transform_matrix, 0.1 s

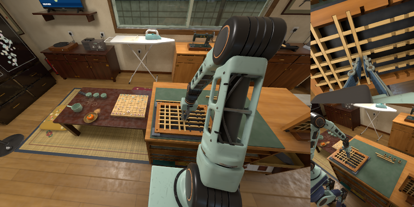R 454 -34 50, -1 0 -100, 1 -100 0, 9. Base. Head 5 48. Camera -1 142 695, 67 6 -74, 9 -100 0
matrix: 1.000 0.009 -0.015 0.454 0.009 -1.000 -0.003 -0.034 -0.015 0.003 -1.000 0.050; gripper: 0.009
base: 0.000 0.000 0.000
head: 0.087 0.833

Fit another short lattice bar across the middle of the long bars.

gripper: 0.020
head: 0.088 0.833
